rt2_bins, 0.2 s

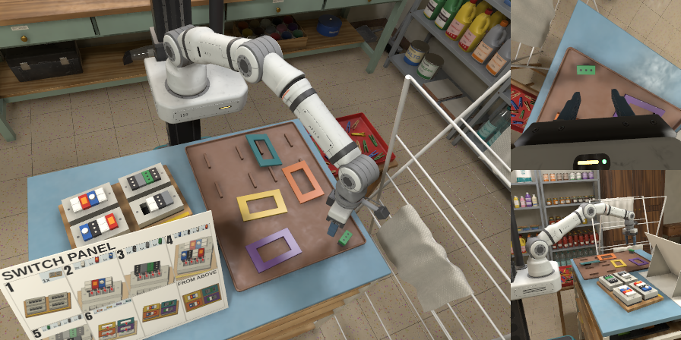R 763 249 956, 8 5 -100, 58 -81 1, 58. Base. Camera 1052 -190 1779, -51 28 -81, 35 93 10

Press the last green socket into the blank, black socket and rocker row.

0 140 150 115 129 129 113 121 128 128 128
